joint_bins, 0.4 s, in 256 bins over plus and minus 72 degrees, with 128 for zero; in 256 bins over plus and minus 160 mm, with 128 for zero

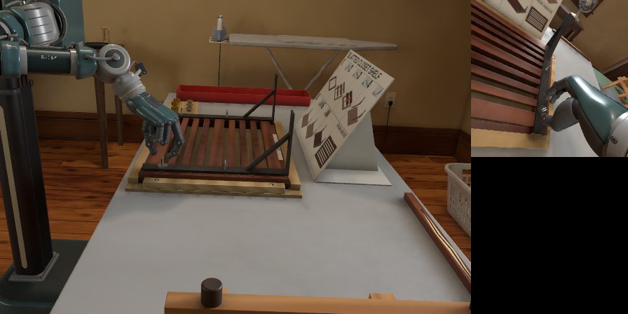R joints 101 99 -108 125 54 -58 51, 432 -400 79, 3 -2 -100, 97 -26 4, 28, tips 15 24 124, 24 67 125, 6 68 125, -10 42 57, -22 41 52. Torso joints 615. Base. Camera 582 -1365 464, 2 93 -38, 100 0 5

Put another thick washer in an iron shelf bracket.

127 103 132 137 124 112 155 74 128 128 128 128 128 128 129 128 128 128 128 131 129 127 131 129 128 128 128
